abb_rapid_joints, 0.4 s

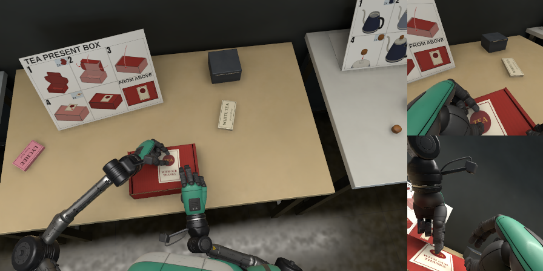R joints 21 24 -54 140 -61 -66 66, 475 -28 925, 87 10 -49, 50 -9 86, 23, tips 15 28 125, 24 66 125, 7 66 126, -10 40 66, -21 39 59. L joints 74 46 -55 114 61 -65 71, 553 29 895, -8 -57 -82, -100 5 7, 10, tips 11 -28 125, 15 -63 127, 7 -44 75, -10 -41 66, -21 -39 60. Torso joints 147. Base. Camera 190 -62 1898, 39 -4 -92, -12 -99 0
T_ROB_R: MoveAbsJ [21.2,24.5,-53.6,139.8,-60.8,-65.6,66.4], vmax, fine, tool0;
T_ROB_R: g_MoveTo 23.1;
T_ROB_R: Set_thumb [14.9,27.8,124.5];
T_ROB_R: Set_index [23.9,65.8,125.2];
T_ROB_R: Set_middle [6.7,66.1,125.5];
T_ROB_R: Set_ring [-9.8,40.0,65.8];
T_ROB_R: Set_little [-21.5,39.2,59.5];
T_ROB_L: MoveAbsJ [74.0,45.7,-55.1,114.3,61.2,-64.6,70.7], vmax, fine, tool0;
T_ROB_L: g_MoveTo 9.9;
T_ROB_L: Set_thumb [11.5,-28.3,125.0];
T_ROB_L: Set_index [15.4,-62.7,126.5];
T_ROB_L: Set_middle [6.5,-43.5,74.6];
T_ROB_L: Set_ring [-10.0,-40.6,65.7];
T_ROB_L: Set_little [-21.3,-39.3,59.6];
Set_torso [147.2];
Set_base [0.0,0.0,0.0];

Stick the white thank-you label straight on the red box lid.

T_ROB_R: MoveAbsJ [25.3,36.1,-35.8,140.3,-39.2,-59.1,67.6], vmax, fine, tool0;
T_ROB_R: g_MoveTo 41.0;
T_ROB_R: Set_thumb [15.0,18.7,124.5];
T_ROB_R: Set_index [23.9,74.2,125.2];
T_ROB_R: Set_middle [6.7,74.5,125.3];
T_ROB_R: Set_ring [-10.0,40.1,65.1];
T_ROB_R: Set_little [-21.0,39.0,59.5];
T_ROB_L: MoveAbsJ [71.9,49.6,-54.7,123.1,59.4,-65.7,76.1], vmax, fine, tool0;
T_ROB_L: g_MoveTo 2.5;
T_ROB_L: Set_thumb [14.3,-33.6,124.0];
T_ROB_L: Set_index [15.2,-60.4,125.6];
T_ROB_L: Set_ring [-10.4,-40.2,65.4];
T_ROB_L: Set_little [-21.0,-39.3,59.7];
Set_base [0.1,0.0,0.0];
